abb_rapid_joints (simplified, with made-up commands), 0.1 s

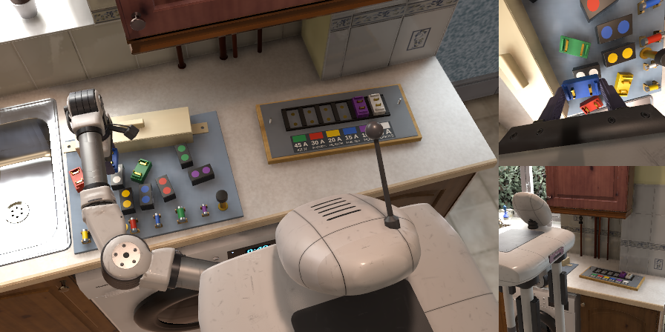R joints -74 103 86 77 78 96 97, 729 335 99, 1 0 -100, -98 19 -1, 61. Torso joints 616. Base. Camera -58 200 1252, 49 -14 -86, -30 -95 -1
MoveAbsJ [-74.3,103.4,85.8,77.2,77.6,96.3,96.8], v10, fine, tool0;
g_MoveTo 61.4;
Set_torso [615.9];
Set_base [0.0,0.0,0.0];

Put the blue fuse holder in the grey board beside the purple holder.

MoveAbsJ [-73.8,104.2,84.6,84.5,75.9,96.0,88.7], v400, fine, tool0;
g_MoveTo 56.4;
Set_base [0.1,0.0,0.0];
